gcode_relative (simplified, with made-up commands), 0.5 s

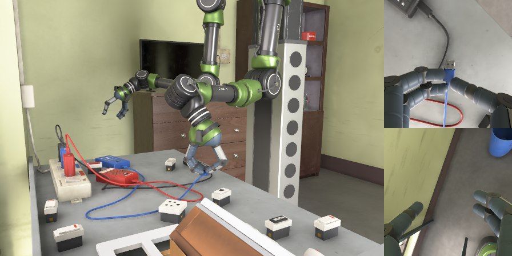R 504 -484 836, 43 -27 -86, -84 -47 -27, 78, tips 0 -48 145, 12 47 147, -12 47 147. L 410 357 747, -4 -5 -100, -60 80 -2, 4, tips 0 11 128, 12 -12 131, -12 -7 131. Base. Camera 782 1070 1003, -42 -90 -16, -91 42 0

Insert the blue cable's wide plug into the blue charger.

T1 G91 G1 X0.0 Y0.0 Z0.0 A0.0 B0.0 C0.0 S77.6
T2 G91 G1 X-0.3 Y0.4 Z1.8 A0.3 B-0.2 C-0.2 S0.0
T2 M100 (thumb) 0.0 -2.1 -2.0
T2 M100 (index) 0.0 1.6 -1.9
T2 M100 (middle) 0.0 2.0 -1.4
